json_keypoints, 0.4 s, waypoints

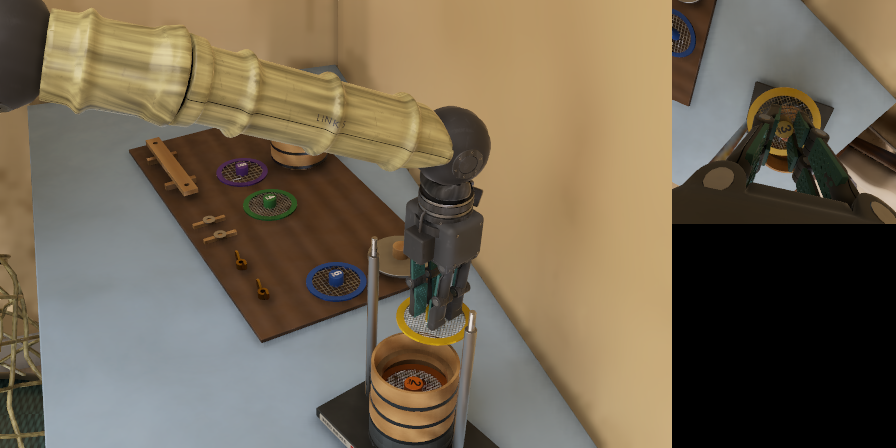R 870 -416 196, -1 1 -100, 58 -81 -1, 20. Base. Camera 693 -1276 942, 5 81 -58, 100 -6 0
{"arm": {"points": [870.5, -417.3, 315.9, 858.0, -399.6, 196.2, 881.3, -432.3, 195.6]}, "base": [0.0, 0.0, 0.000]}

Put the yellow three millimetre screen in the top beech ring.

{"arm": {"points": [841.8, -464.8, 303.4, 835.3, -456.0, 183.5, 846.5, -472.6, 183.4]}}
